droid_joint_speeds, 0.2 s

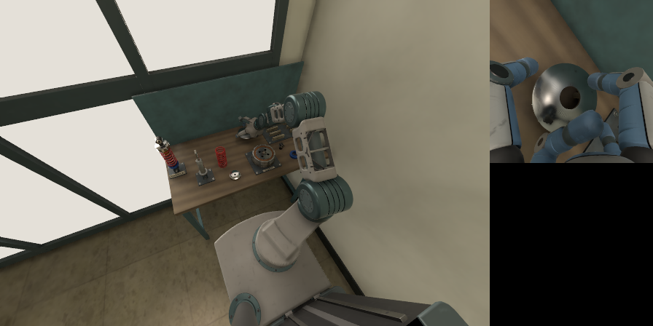R joints 74 -66 48 93 -11 1 77, 694 -170 44, 62 12 -77, 17 -98 -1, 122, tips 0 -70 158, 43 0 157, 0 71 158, 24 0 98. Torso joints 571. Base. Camera 8 135 748, 54 -23 -81, -39 -92 0

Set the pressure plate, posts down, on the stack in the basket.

[-0.10, 0.09, 0.13, -0.11, 0.04, 0.04, 0.01, 0.24, 0.000, 0.000, 0.000, 0.000, 0.000, 0.000, 0.000, 0.000, 0.000, 0.000, 0.000, 0.000, 0.000, 0.000, 0.000, 0.00]
